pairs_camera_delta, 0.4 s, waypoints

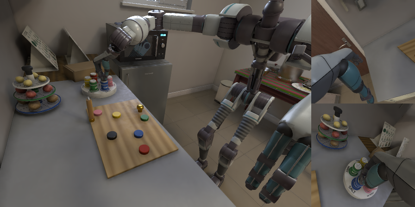R -306 -154 900, -8 86 51, -92 -25 29, 0, tips 21 48 154, 30 62 154, 6 60 154. L 227 117 293, -10 84 53, 78 -26 57, 119, tips 22 14 152, 30 -130 154, 6 -130 154. Base. Camera 1311, 10 -84 -53

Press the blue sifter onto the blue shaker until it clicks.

R: position x=-1 y=+20 z=+13 rotation rx=+3.6 ry=+1.4 rz=-1.9 thumb thumb_x=+1 thumb_y=+6 thumb_z=-1 index index_x=+0 index_y=+0 index_z=+0 middle middle_x=+0 middle_y=+0 middle_z=+1 | L: position x=-1 y=+3 z=+2 rotation rx=+0.0 ry=+0.1 rz=-0.2 | base forward=+0 left=+0 turn_left=+0.0
